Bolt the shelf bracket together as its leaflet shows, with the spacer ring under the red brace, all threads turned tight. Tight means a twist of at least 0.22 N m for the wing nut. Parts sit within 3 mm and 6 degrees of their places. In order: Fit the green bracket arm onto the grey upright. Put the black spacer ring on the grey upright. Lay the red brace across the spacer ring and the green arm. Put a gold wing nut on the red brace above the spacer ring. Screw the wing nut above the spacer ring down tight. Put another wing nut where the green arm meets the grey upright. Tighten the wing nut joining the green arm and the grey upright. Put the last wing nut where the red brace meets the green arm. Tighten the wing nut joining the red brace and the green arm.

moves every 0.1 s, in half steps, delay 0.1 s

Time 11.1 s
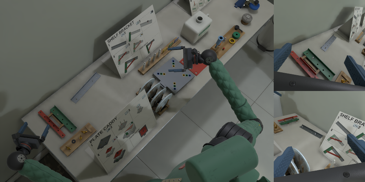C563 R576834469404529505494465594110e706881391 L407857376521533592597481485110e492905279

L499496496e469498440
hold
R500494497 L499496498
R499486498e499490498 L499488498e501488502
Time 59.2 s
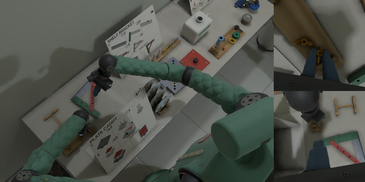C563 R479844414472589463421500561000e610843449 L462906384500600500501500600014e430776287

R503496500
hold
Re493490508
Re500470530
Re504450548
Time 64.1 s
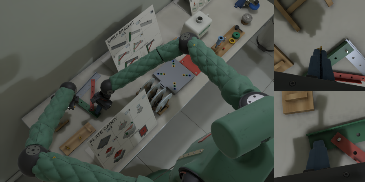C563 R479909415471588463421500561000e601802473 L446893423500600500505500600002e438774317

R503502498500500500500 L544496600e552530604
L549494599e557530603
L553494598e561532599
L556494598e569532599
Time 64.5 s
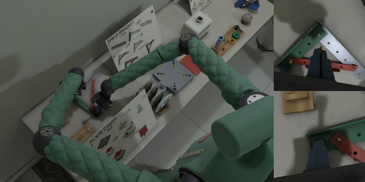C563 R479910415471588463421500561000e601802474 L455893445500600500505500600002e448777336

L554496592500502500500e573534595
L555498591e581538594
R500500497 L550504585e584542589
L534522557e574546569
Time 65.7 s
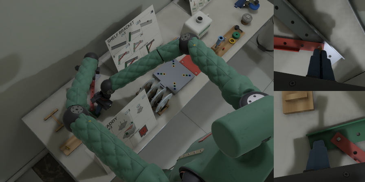C563 R479910415471588463421500561000e601802473 L470902471500600500506500600002e467788357

L499498496
hold
L501498494
hold
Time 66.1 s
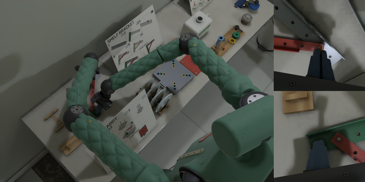C563 R479910415471588462421500561000e601802473 L470903471500600500506500600002e467789357

L500498497
hold
L500500497
L500502497
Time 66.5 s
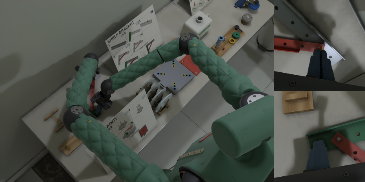C563 R479910415471588462421500561000e601802473 L470903471500600500506500600002e467789357

L500504497
L502506496
L502506496
L500504497
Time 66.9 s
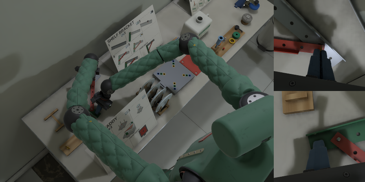C563 R479910415471588462421500561000e601802473 L470905471500600500506500600002e468790357

L500500497
hold
hold
L500500497501500502500
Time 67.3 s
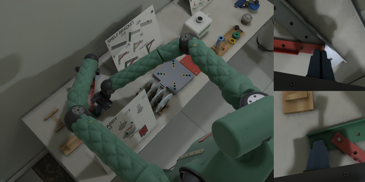C563 R479910415471588463421500561000e601802473 L470905471500600500506500600002e468790357

L500500497502500503500
L500500497504500505500
L500500497504506505500
L500500497502540503500e517510515
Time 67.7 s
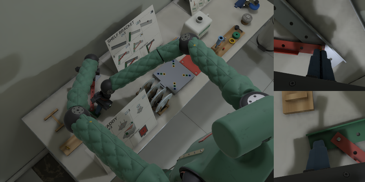C563 R479910415471588463421500561000e601802473 L470905471498600502507498600002e467790357

L500500497500576503500
L500500497498594504500
L500500497498596504500e521518514
L500500497500596503500
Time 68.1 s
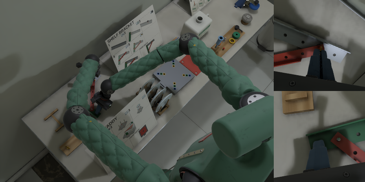C563 R479910415471588462421500561000e601802473 L470905471498600502557500582002e467789357

L500500497500596503500e519516511
L500500497500598503500
L500500497500590503538
L500500497501558502500e517516512
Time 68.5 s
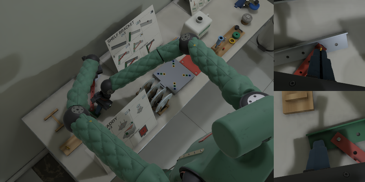C563 R479910415471588463421500561000e601802473 L470905471498600502596502527002e467790357

L499500498501524502500
L499494498
L500494497500500500500
hold
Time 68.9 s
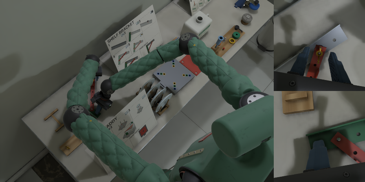C563 R479910415471588462421500561000e601802473 L470905471497600503600503509040e467789357

L502496496500492500500
L499496496502454499500
L500496497503412498500e519520511
L500496497503390498500
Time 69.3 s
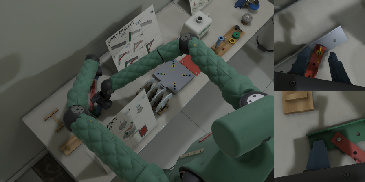C563 R479910415471588462421500561000e601802473 L469905471498600502595502532040e467789357

L500496497503388498500e521516514
L499498496503386498500
L500494497503386498500e520518513
L502496496503384498500
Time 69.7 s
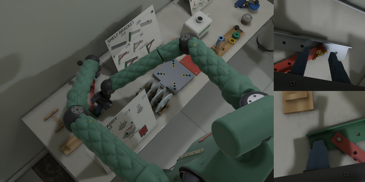C563 R479910415471588462421500561000e601802473 L469905471497600503542499591040e467789357

L500496497503384498500e520516513
L500498497503386498500
L500494497503386498500e521516517
L502496496503384498500
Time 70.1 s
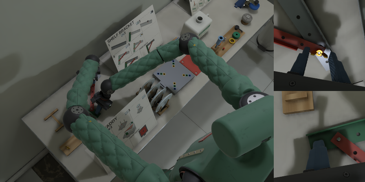C563 R479910415471588462421500561000e601802473 L470906471497600502450497587040e467789357

L500494497503386498500e520518513
L500498497502386496500
L499496498503386498500e521518514
L502498496503388498500
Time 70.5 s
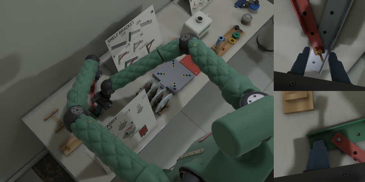C563 R479910415471588463421500561000e601802473 L470905471497600502402497520040e467790357

L500494497503388498500e520514513
L499496496503388498500
L500496497503386498500e521516514
L502498496503384498500
